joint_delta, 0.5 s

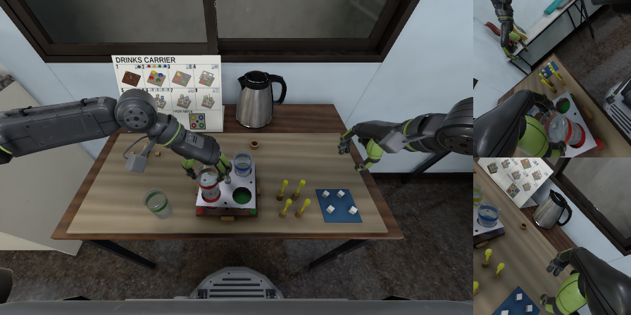R joints 113 86 -107 134 73 -62 38, 391 -293 214, 0 0 -100, 97 25 0, 40, tips 15 19 124, 24 74 125, 6 75 125, -10 40 66, -21 39 60. L joints 89 50 -91 121 103 -54 -24, 362 75 176, 0 0 -100, 0 100 0, 51, tips 15 -13 124, 24 -78 125, 6 -80 126, -10 -42 56, -22 -42 51. Torso joints 384. Base. Head 0 52. Camera 97 -1 587, 62 0 -78, 0 -100 0

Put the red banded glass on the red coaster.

R500500500500500500500501t500500500i500500500m500500499r500500500l500500500 L480503468508455537500485t501485498i500508499m500508499r500501500l500500500 B500500500
